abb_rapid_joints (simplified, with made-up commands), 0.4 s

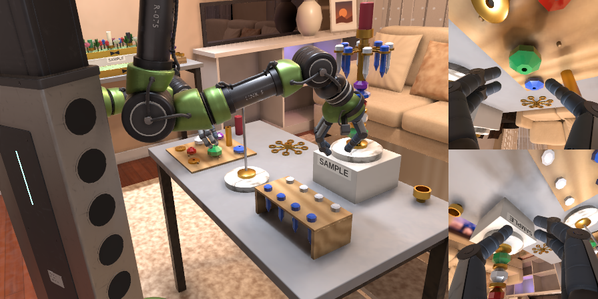R joints 49 -20 126 5 -62 -158, 339 -438 179, 31 14 -94, -42 91 0, 31, tips 0 -24 146, 12 24 147, -12 24 147. L joints -21 -4 91 -20 -45 -115, 512 42 62, 18 -39 -91, 90 44 -1, 63, tips 0 41 139, 12 -39 140, -12 -39 140. Torso joints 678. Base. Camera -498 -659 538, 77 51 -39, 52 -85 -7
T_ROB_R: MoveAbsJ [49.4,-20.5,126.3,5.0,-62.2,-157.7], v10, fine, tool0;
T_ROB_R: g_MoveTo 31.0;
T_ROB_R: Set_thumb [0.0,-24.5,145.7];
T_ROB_R: Set_index [11.5,23.6,146.6];
T_ROB_R: Set_middle [-11.5,23.6,146.6];
T_ROB_L: MoveAbsJ [-20.6,-4.2,91.3,-19.7,-44.9,-115.4], v10, fine, tool0;
T_ROB_L: g_MoveTo 63.0;
T_ROB_L: Set_thumb [0.0,40.7,139.3];
T_ROB_L: Set_index [11.5,-39.3,140.5];
T_ROB_L: Set_middle [-11.5,-39.4,140.0];
Set_torso [678.1];
Set_base [0.0,0.0,0.0];

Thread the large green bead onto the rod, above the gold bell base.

T_ROB_R: MoveAbsJ [49.4,-20.5,126.3,5.1,-62.1,-157.7], v10, fine, tool0;
T_ROB_R: g_MoveTo 31.4;
T_ROB_R: Set_thumb [0.0,-24.8,145.8];
T_ROB_R: Set_index [11.5,23.9,146.5];
T_ROB_R: Set_middle [-11.5,23.9,146.5];
T_ROB_L: MoveAbsJ [-20.7,-3.7,88.6,-20.7,-43.0,-114.1], v30, fine, tool0;
T_ROB_L: g_MoveTo 62.7;
T_ROB_L: Set_thumb [0.0,40.8,139.2];
T_ROB_L: Set_index [11.5,-39.4,140.1];
T_ROB_L: Set_middle [-11.5,-39.3,140.1];
Set_base [0.3,0.1,0.0];
